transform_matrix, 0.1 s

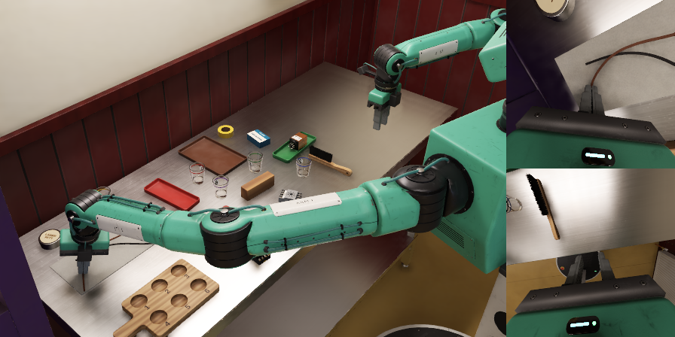R 503 -72 152, 0 0 -100, 29 -96 0, 30. L 545 858 20, 16 18 -97, -30 -93 -22, 1. Base. Camera -481 1002 1038, 68 -43 -60, -53 -85 0
right matrix: 0.957 0.291 -0.003 0.503 0.291 -0.957 -0.005 -0.072 -0.005 0.004 -1.000 0.152; gripper: 0.030
left matrix: 0.942 -0.296 0.160 0.545 -0.322 -0.930 0.176 0.858 0.097 -0.217 -0.971 0.020; gripper: 0.001
base: 0.000 0.000 0.000

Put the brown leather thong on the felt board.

right matrix: 0.957 0.292 -0.002 0.503 0.292 -0.957 -0.003 -0.072 -0.003 0.003 -1.000 0.152
left matrix: 0.943 -0.292 0.158 0.545 -0.318 -0.932 0.176 0.859 0.096 -0.216 -0.972 0.020; gripper: 0.000
